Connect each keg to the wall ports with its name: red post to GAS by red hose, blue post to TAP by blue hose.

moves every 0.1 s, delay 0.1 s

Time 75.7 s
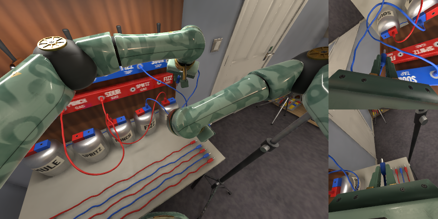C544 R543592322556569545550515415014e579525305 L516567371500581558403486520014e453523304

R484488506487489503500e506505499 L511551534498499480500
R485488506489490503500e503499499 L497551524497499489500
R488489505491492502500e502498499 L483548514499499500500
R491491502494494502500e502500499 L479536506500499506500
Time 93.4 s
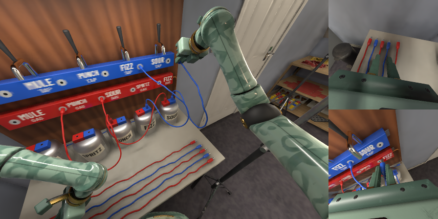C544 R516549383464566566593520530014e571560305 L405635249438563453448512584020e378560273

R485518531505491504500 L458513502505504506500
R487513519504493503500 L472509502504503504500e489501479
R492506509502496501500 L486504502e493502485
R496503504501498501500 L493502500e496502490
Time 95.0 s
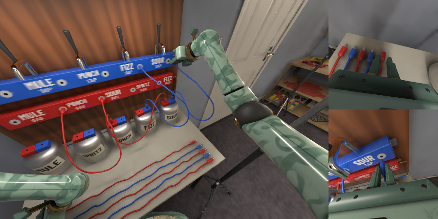C544 R510558398450558564586523546014e566560305 L385641249430560462452501588020e370561259

R499501501
R498503503
R497502504
R497501504
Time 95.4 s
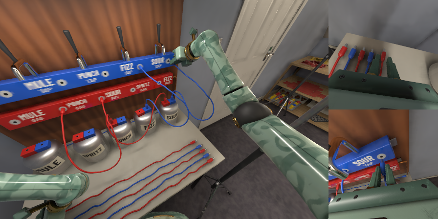C544 R510558398450558564586523546014e565560306 L385641249430560462452501588020e370561259

R497500505
R497500506
R497499506
R496499506
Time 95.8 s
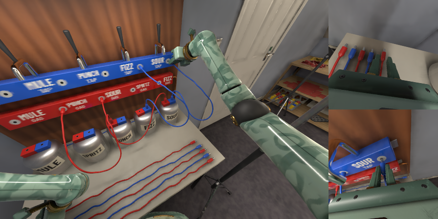C544 R509559401450558564586523546014e563558306 L385641249430560462452501588020e370561259

R497498505
hold
hold
R497499507
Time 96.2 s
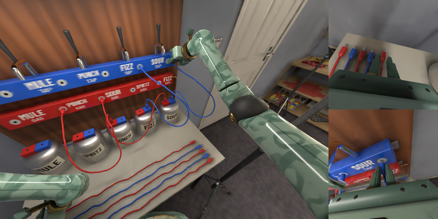C543 R508559402450559563586523546014e561556307 L385641250430560462452500588020e370561259

R494500512
R493500514502501501500
R493501515
R494501513 L500501502500500500500
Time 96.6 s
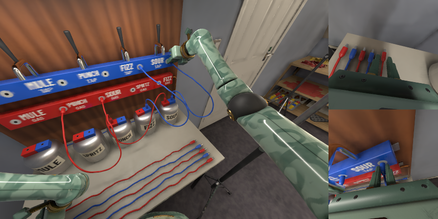C543 R506559405450559563586523546014e558553308 L385641250430560462452500588020e370561260

hold
hold
hold
hold
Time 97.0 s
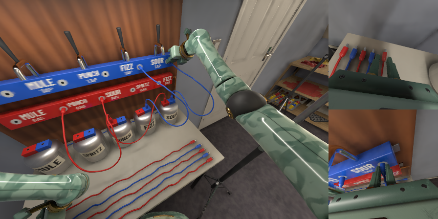C543 R505559406450559563586523547014e557552309 L385641250430560462452500588020e370561260

hold
hold
R497501507502501501500
R499500502
R500499500501501500500 L499501502
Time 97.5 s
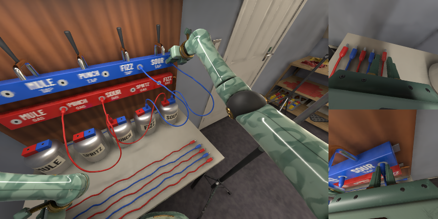C543 R506559405450559563586523546014e557552309 L385641250430560462452500588020e370561260

R501499499
hold
R500499499
hold
hold
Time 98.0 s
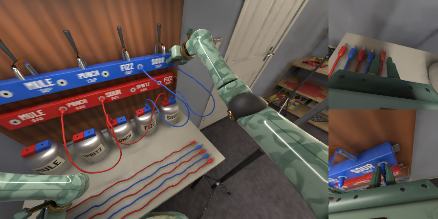C544 R507559404451559564586522546014e559554307 L385642249430560462452500588020e370561259

R501499498500500500513
hold
hold
hold
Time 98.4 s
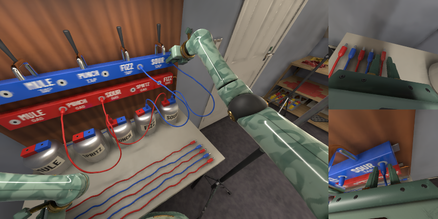C543 R507559404451559564586522546027e559554307 L385641249430560462452500588020e370561259

R503497496
R508490489
R514482480500502499500
R518475474500506497500
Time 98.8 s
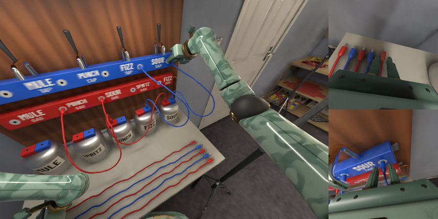C544 R509556401451559564586522545027e562555307 L385642249430560462452500588020e370561259

R518473464501510496500
R516477453501513495500
R511487444501514496500
R504498439501514497500e510520492
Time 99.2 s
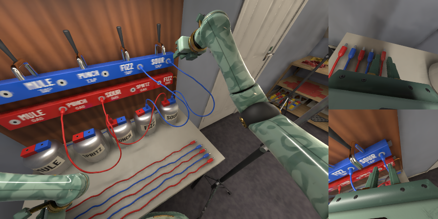C544 R516546385465560572593516532027e570560305 L385642249430560462452500588020e370561259

R498507437501514498500e503521492
R496509437501513499500e498518494
R496510438500513499500e496510497
R495510441499513499500e506487504
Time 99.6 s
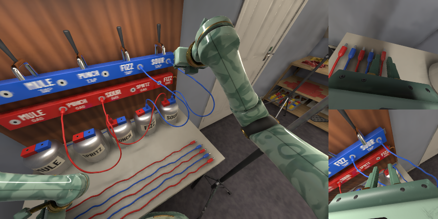C544 R516547359481558579598514514027e573568302 L385642249430560462452500588020e371561259

R492512445498513499500e521451511
R489518450493515498500e520415515
R488524455487518497500e501402513
R485528464483520497500e479409506
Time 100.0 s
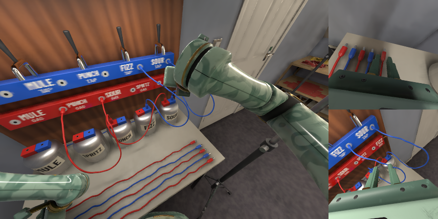C543 R511553337498561579599512494027e579552305 L385642250430560462452500588020e370561259

R480530471480520497500e463428500
R476529476478519498500e455453498
R475529477478518498500e454477497
R476532478479518498500e457494498
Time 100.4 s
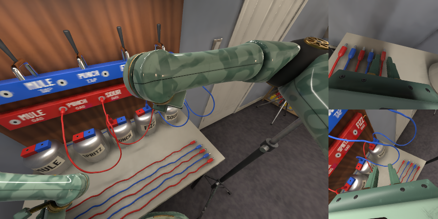C543 R502565325520579557594502465027e566522306 L385642249430560462452500588020e371561259

R480536479481519498500e460505499
R493545481486520497500e472516501
R510552485493519495500e487522503
R527554491500516494500e502526505
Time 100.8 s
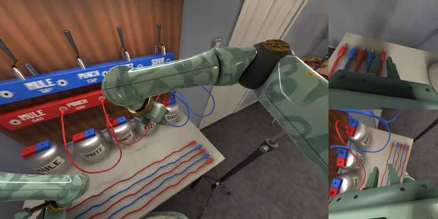C543 R496583317536588530580487441027e550522306 L385642250430560462452500588020e371561259

R538550496506512494500
R543548500510510493500
R544546501511509493500
R544546501511509493500
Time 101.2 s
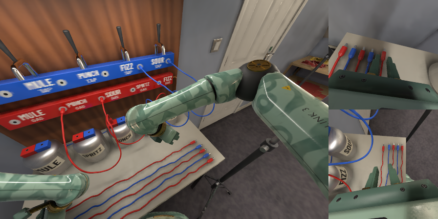C544 R512604316550581530567487427027e552532308 L385641249430560462452500588020e370561259

R544546502511509493493e511528501
R540547509511509493500e509534500
R535548516511509493500e505538498
R526546524510508493500e501540495
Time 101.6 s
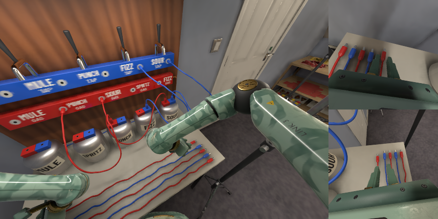C543 R529624319562570535555493417020e556543308 L385641249430560462452500588020e370561259

R517541530509507495500
R510532526507505496500
R506521518505503498500
R502511511
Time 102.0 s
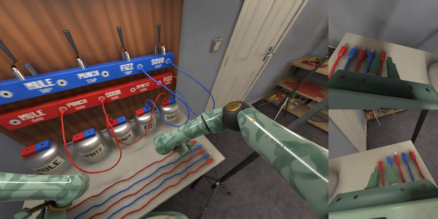C544 R536640329571561536546499411020e555560306 L385642249430560462452500588020e370561259

R500504506501500500500
R500501502
hold
hold
hold
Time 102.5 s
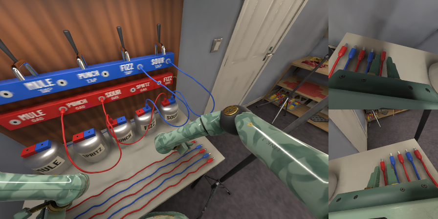C544 R537642331571560536545500411020e555563305 L385642249430560462452500588020e370561259

L501499500
R502500501 L503499501 B499503500
R505500503 L506500502 B497506499
R507499504 L508500502 B496508499
R509499504 L510500503 B495510499
